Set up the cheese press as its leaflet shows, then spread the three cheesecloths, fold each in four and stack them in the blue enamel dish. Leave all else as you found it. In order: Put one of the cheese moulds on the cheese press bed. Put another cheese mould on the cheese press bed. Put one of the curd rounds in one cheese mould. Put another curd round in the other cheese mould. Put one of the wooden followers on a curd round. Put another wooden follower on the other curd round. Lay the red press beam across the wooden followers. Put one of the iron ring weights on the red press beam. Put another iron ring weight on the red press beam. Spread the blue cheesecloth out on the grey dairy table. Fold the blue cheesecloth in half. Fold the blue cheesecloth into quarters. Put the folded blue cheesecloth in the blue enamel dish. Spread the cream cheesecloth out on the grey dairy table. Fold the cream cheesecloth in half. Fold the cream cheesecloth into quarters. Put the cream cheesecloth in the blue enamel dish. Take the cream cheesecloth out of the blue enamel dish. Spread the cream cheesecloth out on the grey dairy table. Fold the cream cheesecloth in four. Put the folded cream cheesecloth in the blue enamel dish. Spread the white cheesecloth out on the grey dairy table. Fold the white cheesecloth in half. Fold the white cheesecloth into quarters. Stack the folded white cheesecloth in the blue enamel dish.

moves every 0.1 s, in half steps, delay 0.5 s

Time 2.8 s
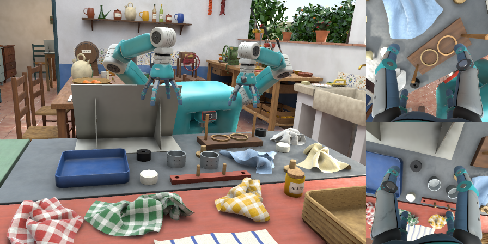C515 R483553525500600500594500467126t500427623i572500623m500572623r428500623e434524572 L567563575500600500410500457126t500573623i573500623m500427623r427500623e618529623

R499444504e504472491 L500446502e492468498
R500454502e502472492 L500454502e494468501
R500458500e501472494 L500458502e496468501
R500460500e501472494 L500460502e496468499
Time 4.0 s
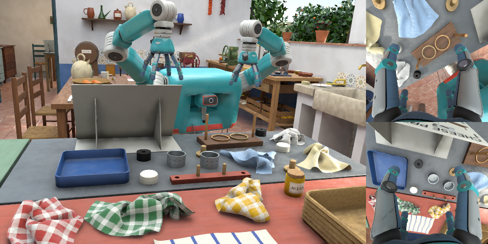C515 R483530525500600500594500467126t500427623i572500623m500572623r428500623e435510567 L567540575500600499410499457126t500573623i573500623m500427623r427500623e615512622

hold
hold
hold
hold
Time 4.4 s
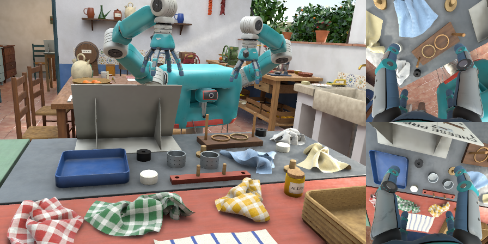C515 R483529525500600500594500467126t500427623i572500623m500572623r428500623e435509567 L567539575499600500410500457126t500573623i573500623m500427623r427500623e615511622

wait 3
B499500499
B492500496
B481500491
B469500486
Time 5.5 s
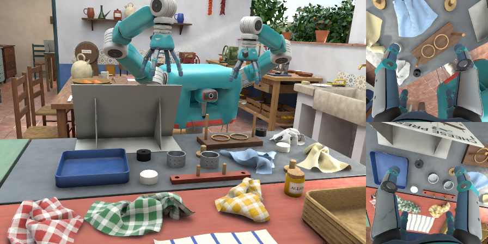C515 R480529528500600500594500466126t500427623i572500623m500572623r428500623e432509572 L565539577499600501409500458126t500573623i573500623m500427623r427500623e613511625

B435500464
B435499462
B438499460
L500498498 B443499458
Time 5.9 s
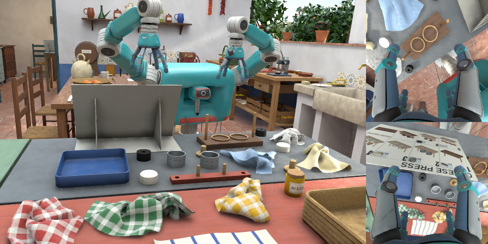C515 R465528550500600500592500461126t500427623i572500623m500572623r428500623e419509596 L552538595499600500407500463126t500573623i573500623m500427623r427500623e603511639

B450499459
B459498462
B470498466
B482497470
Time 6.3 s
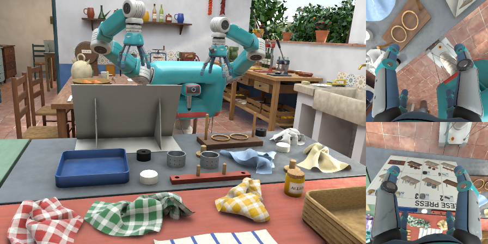C515 R447528580500600500590500455126t500427623i572500623m500572623r428500623e405509628 L537538619500600500405500469126t500573623i573500623m500427623r427500623e591511660

hold
hold
R503498497 L502500499
hold
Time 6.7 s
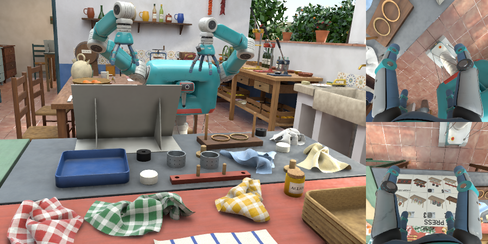C515 R435528601500600500587500451126t500427623i572500623m500572623r428500623e395509651 L527538635500600500403500474126t500573623i573500623m500427623r427500623e583511672

hold
R500498502 L500496502
hold
hold
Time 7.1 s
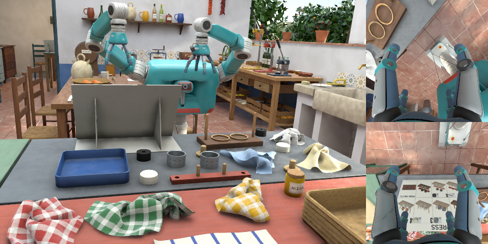C515 R430529604500600500585500447126t500427623i572500623m500572623r428500623e392509657 L523539634500600501402500478126t500573623i573500623m500427623r427500623e580511670

hold
hold
R500496502 L500496502 B500500500
R500486502e500490502 L500486502e500492500
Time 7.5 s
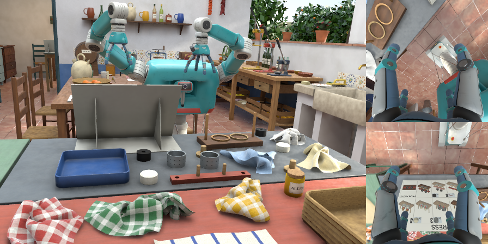C515 R430528604500600500585500447126t500427623i572500623m500572623r428500623e392509657 L523538635499600500402500478126t500573623i573500623m500427623r427500623e580511670

R499472504e501476504 L499472504e498480501
R499460504e501464504 L499460504e497468503
R499450504e503458503 L499452504e495462503
R500444502e506454501 L500444502e495456505
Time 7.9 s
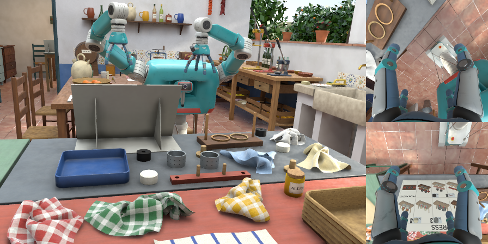C515 R430528605500600500585500447126t500427623i572500623m500572623r428500623e392509657 L523538635500600500402500478126t500573623i573500623m500427623r427500623e580511670

R501448502e504456501 L500448502e495456505
R500454502e501458502 L500454502e497458503
R500458502e500458502 L500458502e500460502
R500454502e501456502 L500454502e497460503
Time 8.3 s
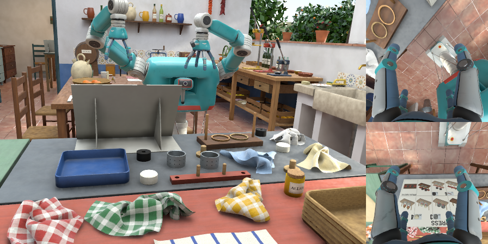C515 R429520605500600500585500447126t500427623i572500623m500572623r428500623e393501657 L523530635499600500402500478126t500573623i573500623m500427623r427500623e579505671

R500454502e501458502 L500454502e497460503
R500456502e502460500 L500456502e500460502
R500456500e502458500 L500456502e500460502
R500456500e501458502 L500456502e500460502
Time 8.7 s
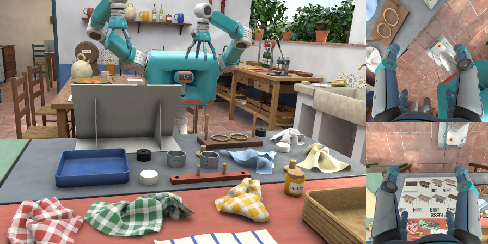C515 R429510605500600500585500447126t500427623i572500623m500572623r428500623e393492657 L523520635500600500402500478126t500573623i573500623m500427623r427500623e578495672

R500456502e500460502 L501456502e500460502
R500458502e500460502 L500458502e500460502
R500462502e498460501 L500462502e500464500
R500472502e494466501 L500472500e505470497
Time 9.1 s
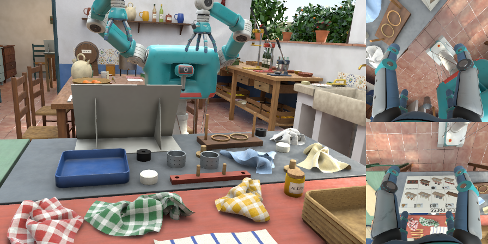C515 R429501605500600500585500447126t500427623i572500623m500572623r428500623e394482658 L523511635499600500402500478126t500573623i573500623m500427623r427500623e578486673

R500484502e496480501 L500484500
hold
hold
hold
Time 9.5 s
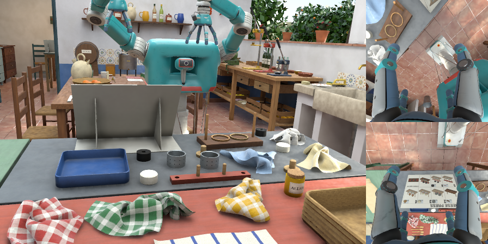C515 R430492605500600500585500447126t500427623i572500623m500572623r428500623e394473658 L523502635500600500402500478126t500573623i573500623m500427623r427500623e578478673

hold
hold
R500496502 B504500504
B516500513
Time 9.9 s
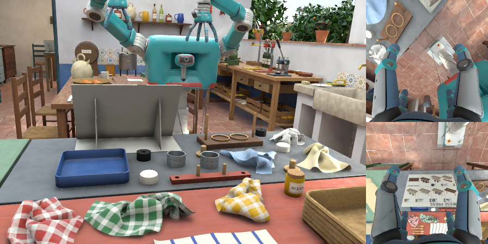C515 R429491605500600500585500447126t500427623i572500623m500572623r428500623e393471658 L523501635500600500402500478126t500573623i573500623m500427623r427500623e578476672

B530501527
R505502487 L504502491 B542502544
B551502553
R504498499 B557503558
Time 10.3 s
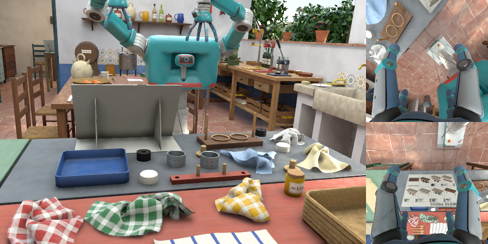C515 R430491605500600500585500447126t500427623i572500623m500572623r428500623e394471657 L523501635500600500402500478126t500573623i573500623m500427623r427500623e578476672

L500496502 B558506555
B555507546
B547508531
L497496503 B534509512
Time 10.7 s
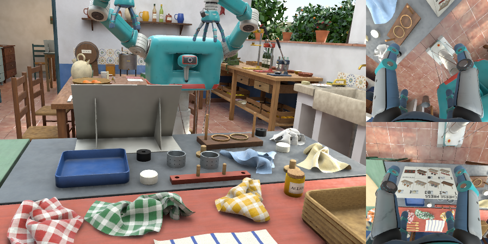C515 R447491582500600500589500455126t500427623i572500623m500572623r428500623e406471631 L536501620500600500405500469126t500573623i573500623m500427623r427500623e588476663

R487494509 L490494508 B519510493
L489492512 B511511478
B516510478
B529509475
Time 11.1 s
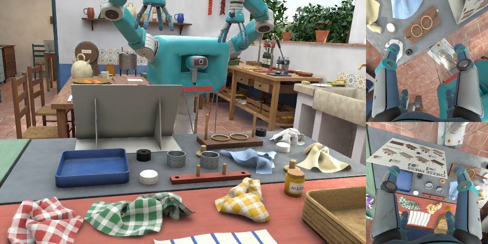C515 R480491551499600500596501472126t500427623i572500623m500572623r428500623e430471593 L562501605499600500412499453126t500573623i573500623m500427623r427500623e604476657

B542507460
R506504485 B552506448
L495498497 B558504440
L492494506 B559501441
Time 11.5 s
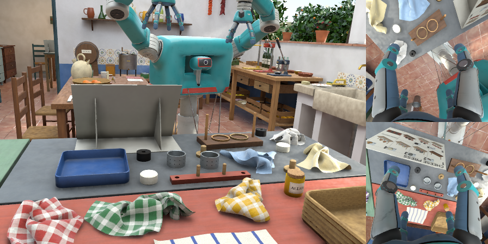C515 R482490547501600499596499473126t500427623i572500623m500572623r428500623e434471586 L563500602500600499412500452126t500573623i573500623m500427623r427500623e607476651

B556499448
B549498459
B537497469
B522496482
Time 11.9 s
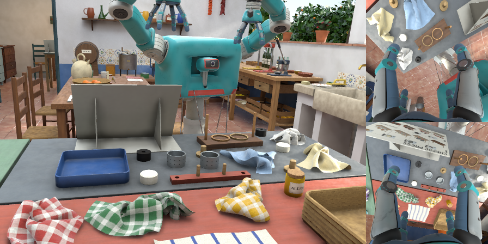C515 R484491529500600500594500466126t500427623i572500623m500572623r428500623e437471574 L569501578499600500409499458126t500573623i573500623m500427623r427500623e615476627

R496492516 L496490516
hold
R503496503
hold
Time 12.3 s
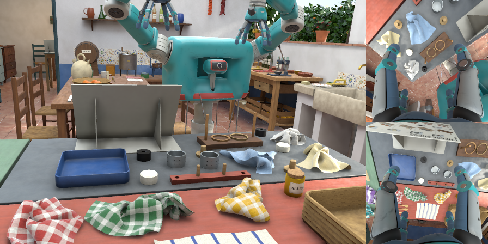C515 R477492516500600500590501455126t500427623i572500623m500572623r428500623e435471567 L567501555499600501405500469126t500573623i573500623m500427623r427500623e617476599

hold
L499498506
hold
hold
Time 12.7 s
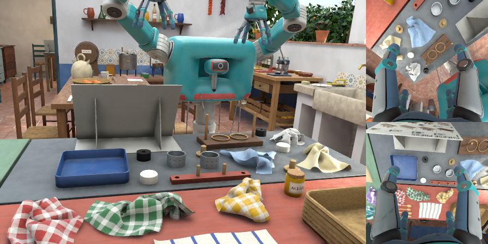C515 R476491516500600500589500455126t500427623i572500623m500572623r428500623e436471566 L566500554499600500405499470126t500573623i573500623m500427623r427500623e618475596

hold
hold
R503504503500492500500t500507500i493500500m500493500r507500500 L503502503500498500500 B500500500
R510512502500482500500t500512500i488500500m500488500r512500500e499494504 L507508506500496500500e513496507
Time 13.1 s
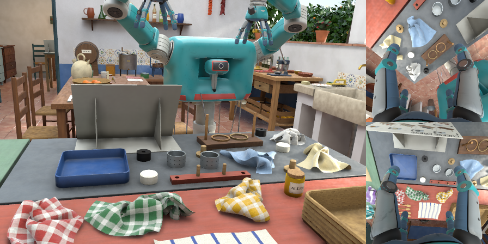C515 R477491516500600500589500455126t500427623i572500623m500572623r428500623e436471565 L567501555500600500405500469126t500573623i573500623m500427623r427500623e618476597

R516522500500472500500t500511500i489500500m500489500r511500500e500488508 L513514505500494500500e522490512
R521528499500466500500t500505501i497500501m500497501r503500501e502488509 L517518504500492500500e526490513
R522530501500462500500t500512502i481500502m500481502r519500502e503492503 L519520505500492500500e526492513
R521530499500462500500t500499499i497500499m500497499r502500499e503502497 L517522504498492500500e524498510
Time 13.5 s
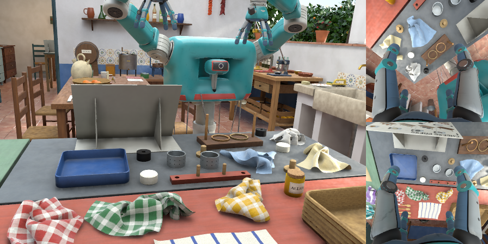C515 R477491515500600500590500457126t500429623i571500624m500571624r429500624e436471565 L567501554499600500405500469126t500573623i573500623m500427623r427500623e619476597

R521530499500462498500t500498498i500500498m500500498e502510492 L517522504498490500500
R521532499500464498500t500497499i502500499m500501499r499500499 L517522504500490500500
R523532499500464500500t500500499i504500499m500504499r497500499 L517520504500492500500
R523530499500462500500t500501500 L517522506500492500500
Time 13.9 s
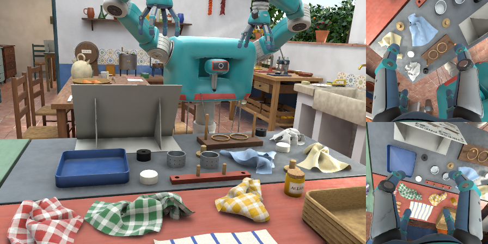C515 R481498515500600500598500480105t500441625i559500625m500559625r441500625e437469566 L571506555500600500407500464126t500573623i573500623m500427623r427500623e623474599

R523530499500462500500 L519522507500492500500
R521530499500462500500 L517520504500492500500
R521532499500464500500r499500500 L517520504500490500500
R523532499500464500500 L517522504500490500500
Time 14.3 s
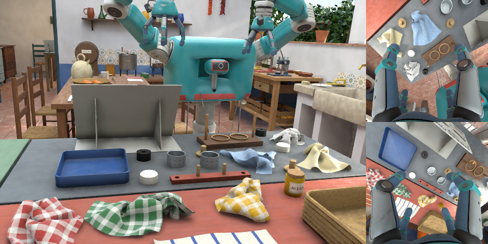C515 R486505514500600500600500507102t500441623i556500624m500556624r444500624e437471564 L574511555500600500409500458126t500573623i573500623m500427623r427500623e629475600

R523534499500462498500 L519522507500492500500
R523534499500462498500 L519522505500492500500
R523534499500464500500 L517520504500492500500
R523534499500464500500 L517520504500492500500
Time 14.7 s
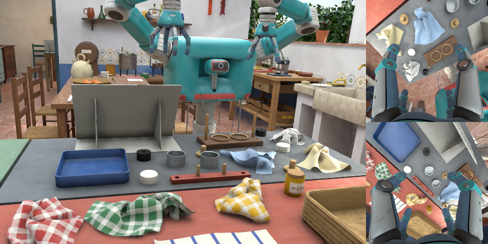C515 R491512514500600500594500535104t500441623i558500623m500558623r442500623e439474562 L578516556500600500412500452126t500573623i573500623m500427623r427500623e633478601

R523534499500462500500 L517522506500492500500
R520534501500462500500 L517522506500492500500
R520534501500464500500 L517520504500490500500
R522534503500464500500 L517520504500490500500
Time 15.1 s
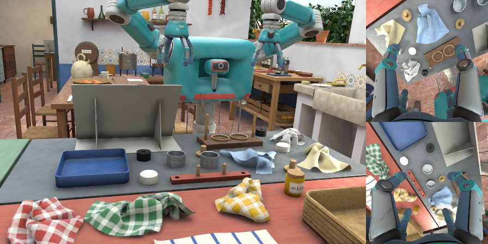C515 R496520513500600500580500560104t500441623i558500623m500558623r441500623e441477559 L582521557499600500416499446126t500573623i573500623m500427623r427500623e638480602

R522534501500462498500 L517522504500492500500
R520536501500462498500 L517522506500492500500
R520536503500464500500 L517522506500492500500
R522536503498464500500 L517520504500492498500
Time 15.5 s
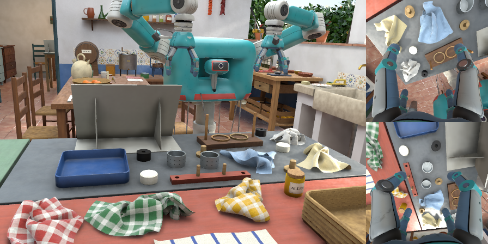C515 R501528512500600500561500580104t500441623i558500623m500558623r441500623e443481556 L586526557499600500419499441126t500573623i573500623m500427623r427500623e642483603

R522536503500462500500 L519520505500490498500
R520536503500462500500 L517522504500490500500
R520536503500464500500 L517522506500492500500
R520536503500464498500 L517520506498492500500
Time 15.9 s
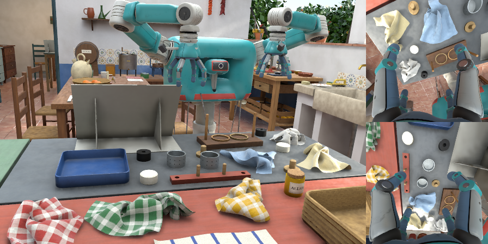C515 R506536512500600501536500593104t500441623i558500623m500558623r441500623e446484553 L590532558499600500423499436126t500573623i573500623m500427623r427500623e646485605

R517536504500462498500 L517520504498492500500
R519536505498462500500 L517522504500492500500
R521538505500464500500 L517522504500492500500
R522540503500464500500 L519522505500490500500
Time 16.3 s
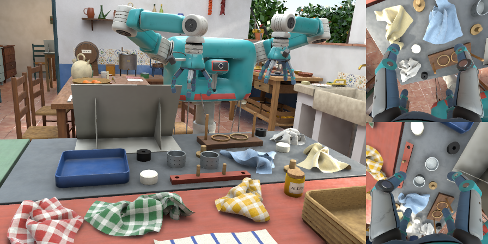C515 R511545512500600500509500600104t500441623i558500623m500558623r441500623e449489550 L594537558500600500428500431126t500573623i573500623m500427623r427500623e649487606

R520540503500462500500 L517520506500490500500
R519540505500462500500 L517520506500492500500
R521540505500464498500 L517520504500492500500
R519540505499464498500 L519522505500492500500
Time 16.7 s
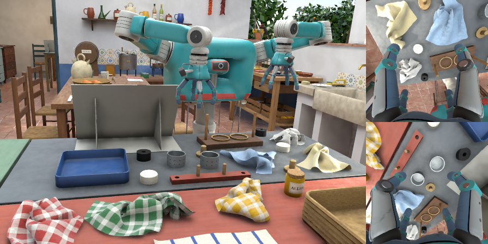C515 R515554513500600500481500598104t500441623i558500623m500558623r441500623e452493548 L598542559500600500432500426126t500573623i573500623m500427623r427500623e652490608

R519540505498462500500 L517522506500492500500
R521540505500462500500 L517522506500492500500
R522540503500464500500 L517520504500492500500
R520540503500464500500 L517520504500492500500
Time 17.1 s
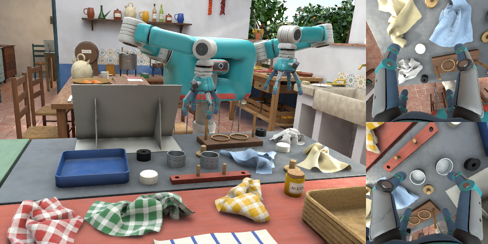C515 R520563513500600501454499589104t500441623i558500623m500558623r441500623e456499545 L602547560500600500438500422126t500573623i573500623m500427623r427500623e655492609

R517536504500466500500 L515520506500492500500
R517532504500470500500 L515518506500492500500
R514524503500476500500 L511512505499494498500
R510516502500484500500 L508508502499496498500
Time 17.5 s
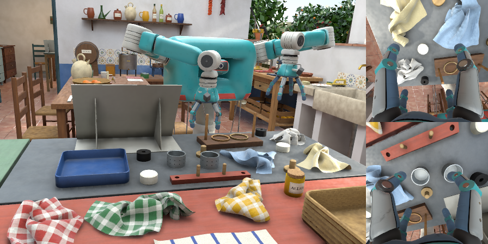C515 R524572514500600500431500573104t500441623i558500623m500558623r441500623e460505544 L606552560500600500442500418126t500573623i573500623m500427623r427500623e658495611

R503508503498492500500 L503502503500498500500
hold
hold
hold
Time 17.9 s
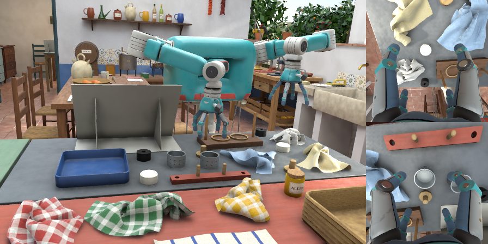C515 R528580514500600501417499555104t500441623i558500623m500558623r441500623e464509543 L609557561500600500447500415126t500573623i573500623m500427623r427500623e660497612

hold
hold
R500496502 L498496501
L498494501
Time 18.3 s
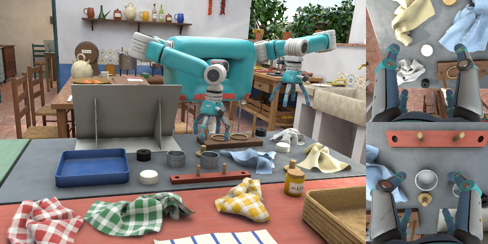C515 R529581514500600500415500552104t500441623i558500623m500558623r441500623e464510543 L610557561500600500448500415126t500573623i573500623m500427623r427500623e660497613

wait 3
R500512502t500506500i495500500m500495500r505500500
R500530500e509512498
R500548500i495500500m500495500r505500500
R500556500t500502500i495500500m500495500r505500500
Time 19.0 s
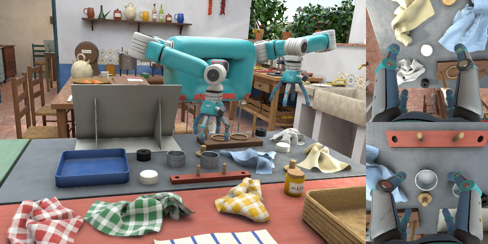C515 R529581514500600500415500552104t500441623i558500623m500558623r441500623e464510543 L610557561500600500448500415126t500573623i573500623m500427623r427500623e660497613

R500558500t500501500
R498552500t500502500
R498540500t500499500
R500528502t500504500i491500500m500491500r509500500
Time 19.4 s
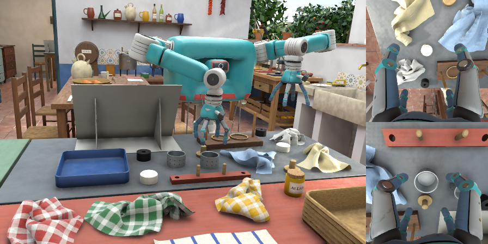C515 R529588514500600500415500553094t500446623i554500623m500554623r446500623e466513542 L610557561500600500448500415126t500573623i573500623m500427623r427500623e660497613

R500512502t500502500i499500500m500499500r501500500
R500502502i501500500m500501500r499500500
hold
hold
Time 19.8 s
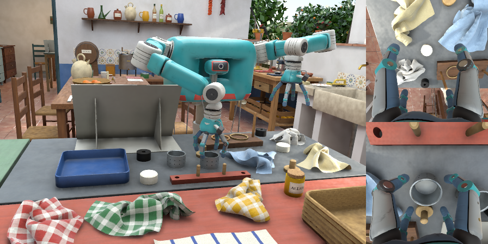C515 R529599513500600500415500553090t500447623i551500623m500551623r449500623e468519542 L610557561500600500448500415126t500573623i573500623m500427623r427500623e660497613

Rt500504500i495500500m500495500r504500500
Rt500505500i495500500m500495500
Ri495500500m500495500r505500500
Rt500503500i495500500m500495500r505500500
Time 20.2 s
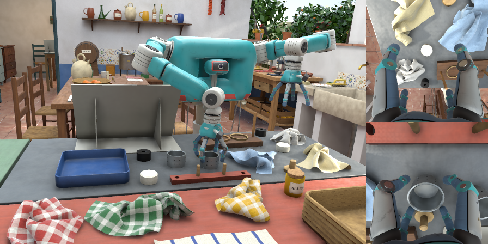C515 R529601513500600500415500553086t500449623i549500623m500549623r451500623e468521542 L610557561500600500448500415126t500573623i573500623m500427623r427500623e660497613

Rt500504500i495500500m500495500r505500500
Rt500505500i495500500m500495500r505500500
Rt500505500i495500500m500495500r505500500
Rt500505500i495500500m500495500r505500500
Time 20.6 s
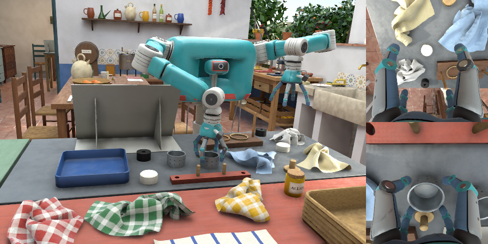C515 R529601513500600500415500553079t500453623i546500623m500546623r454500623e468521542 L610557561500600500448500415126t500573623i573500623m500427623r427500623e660497613

Rt500505500i495500500m500495500r505500500
Rt500501500i495500500m500495500r505500500
Rt500501500i498500500m500498500r502500500
Rt500506499i492500498m500492498r508500498
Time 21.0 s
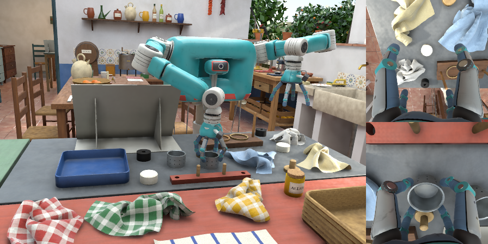C515 R529601513500600500415500553068t500458623i540500623m500540623r459500623e468521542 L610557561500600500448500415126t500573623i573500623m500427623r427500623e660497613

Rt500511497i485500496m500486496r515500496
Rt500514497i482500495m500482495r519500495
Rt500513497
hold
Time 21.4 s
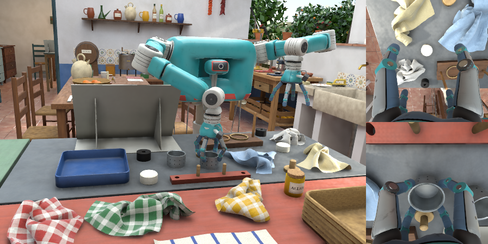C515 R529601513500600500415500553064t500460623i538500623m500538623r461500624e468521542 L610557561500600500448500415126t500573623i573500623m500427623r427500623e660497613

hold
R500474502
R501450502
R509428513
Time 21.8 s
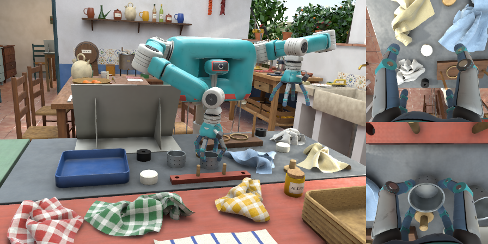C515 R529601513500600500415500553061t500462623i537500623m500536623r462500623e468521542 L610557561500600500448500415126t500573623i573500623m500427623r427500623e660497613

R518422529
R530440553
R542466572
R550480582
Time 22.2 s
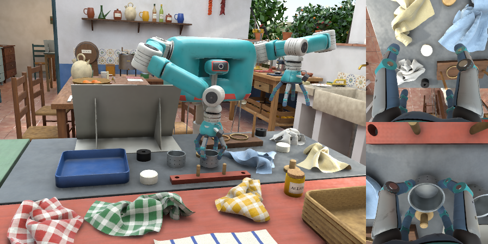C515 R529597513500600500415500552061t500462623i537500623m500536623r462500623e467518542 L610557561500600500448500415126t500573623i573500623m500427623r427500623e660497613

R552484581
R552486583502500499500
R552486583e545488503
R550484582
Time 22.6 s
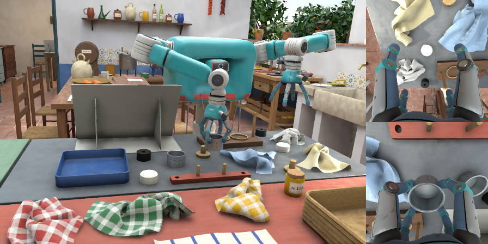C515 R535585524500600500415500553061t500462623i537500623m500536623r462500623e468511542 L610557561500600500448500415126t500573623i573500623m500427623r427500623e660497613

R550486582
R550486582
R550486582
R549486584
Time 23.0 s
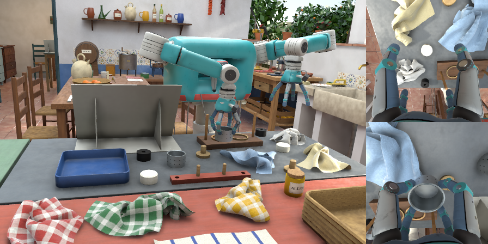C515 R547582541500600500415500553061t500462623i537500623m500536623r462500623e477509543 L610557561500600500448500415126t500573623i573500623m500427623r427500623e660497613

R545488585
R536494581
R525498574
R516500560
